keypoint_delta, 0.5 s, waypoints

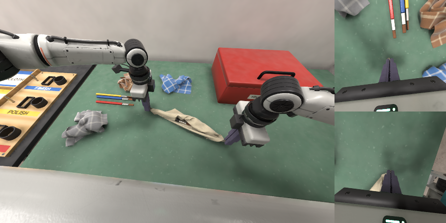R 239 439 173, 1 100 0, -12 0 -99, 2. L -93 437 335, 0 100 0, 11 0 99, 2. Base. Head 6 54. Camera 1268, 0 81 58, 100 0 0

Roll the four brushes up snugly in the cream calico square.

R497505497501500512498500488 L500504499500501495501501504 B500500500
